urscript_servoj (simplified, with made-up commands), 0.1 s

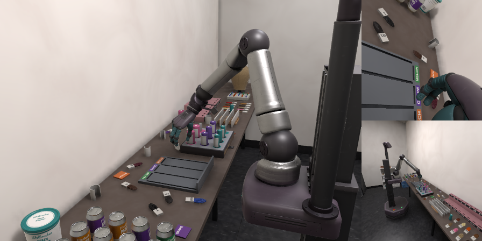R joints 54 31 13 99 40 54 -130, 472 -229 131, 18 -12 -98, 53 85 -1, 53, tips 15 13 124, 24 81 126, 6 81 126, -10 40 66, -21 39 59. Torso joints 562. Base. Camera 55 900 642, 33 -89 -33, -94 -34 -3
servoj([0.9343, 0.5354, 0.2305, 1.7217, 0.6971, 0.9511, -2.2609])
rq_move(114)
set_thumb([0.015, 0.013, 0.124])
set_index([0.024, 0.081, 0.126])
set_middle([0.006, 0.081, 0.126])
set_ring([-0.010, 0.040, 0.066])
set_little([-0.021, 0.039, 0.059])
set_torso([0.562])
set_base([0.000, 0.000, 0.0000])

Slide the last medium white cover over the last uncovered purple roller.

servoj([0.7975, 0.5308, 0.2740, 1.7558, 0.7289, 0.8000, -2.1471])
rq_move(115)
set_middle([0.007, 0.081, 0.126])
set_base([0.000, 0.000, 0.0001])
